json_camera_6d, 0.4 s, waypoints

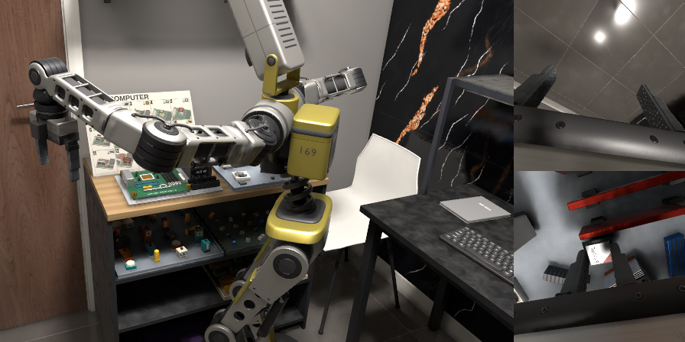R 91 -48 1952, -8 91 41, 90 -11 42, 30. L -440 -9 1068, -7 91 41, 78 31 -54, 110. Base. Camera 798, 7 -91 -41
{"right": {"position": [0.091, -0.048, 1.952], "rotation": [-0.425, -0.405, 0.809, 0.902, -0.115, 0.417], "gripper": 0.030}, "left": {"position": [-0.440, -0.009, 1.068], "rotation": [0.619, -0.284, 0.733, 0.782, 0.309, -0.541], "gripper": 0.110}, "base": [0.000, 0.000, 0.000]}

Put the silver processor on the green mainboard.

{"right": {"position": [0.064, -0.109, 1.910], "rotation": [-0.327, -0.413, 0.850, 0.942, -0.073, 0.326], "gripper": 0.001}, "left": {"position": [-0.440, -0.009, 1.068], "rotation": [0.619, -0.284, 0.733, 0.782, 0.309, -0.541], "gripper": 0.110}, "base": [0.000, 0.000, 0.000]}
